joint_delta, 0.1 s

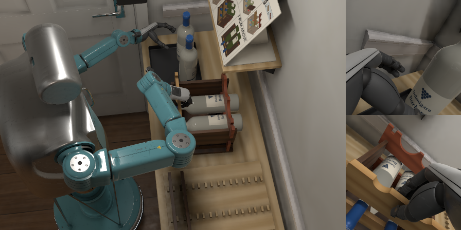R joints 84 9 -98 103 43 -97 115, 453 3 205, 2 4 -100, 94 -33 0, 11, tips 15 33 126, 24 58 127, 7 59 126. L joints 5 13 16 87 46 -25 39, 556 369 121, 72 -56 -41, -62 -79 0, 87, tips 15 4 124, 21 -98 126, 4 -98 125. Torso joints 395. Base. Camera 130 -742 1671, 17 43 -89, 93 -37 0

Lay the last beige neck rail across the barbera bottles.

R527504508516528489502505t500498500i500502500m500502500 L500499502504497497502501t500500500i500499500m500501500 T499 B500500500
